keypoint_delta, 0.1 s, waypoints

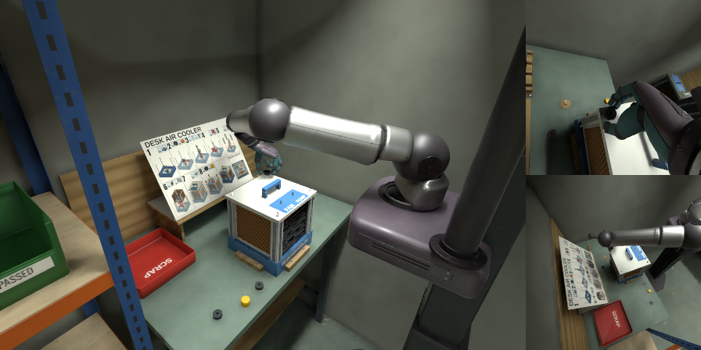R 21 483 977, -1 100 -1, 98 1 20, 35, tips 15 22 124, 24 72 126, 7 72 126, -10 40 66, -22 39 59. Base. Camera 735, 0 46 89, 100 -1 0

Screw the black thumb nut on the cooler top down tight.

R500497499516501469487500536t500500500i500501500m500500500r500500499l500500500 B500500500
